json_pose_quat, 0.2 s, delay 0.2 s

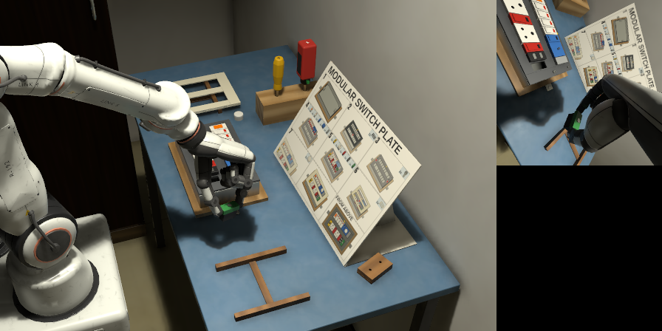R 450 90 131, -2 -41 -91, 92 36 -18, 22, tips 21 38 176, 22 98 178, 9 64 89, -14 61 80, -31 60 72. Base. Camera 189 -878 1155, 23 70 -67, 95 -31 -1
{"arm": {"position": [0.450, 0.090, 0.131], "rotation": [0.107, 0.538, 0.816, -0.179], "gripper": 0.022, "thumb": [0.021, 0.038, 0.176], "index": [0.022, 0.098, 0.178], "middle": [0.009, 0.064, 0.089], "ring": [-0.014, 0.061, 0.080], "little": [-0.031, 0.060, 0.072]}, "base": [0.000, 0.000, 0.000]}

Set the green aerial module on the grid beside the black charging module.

{"arm": {"position": [0.450, 0.196, 0.137], "rotation": [0.128, 0.635, 0.749, -0.136], "gripper": 0.007, "thumb": [0.022, 0.054, 0.173], "index": [0.024, 0.082, 0.174], "ring": [-0.014, 0.062, 0.079]}}
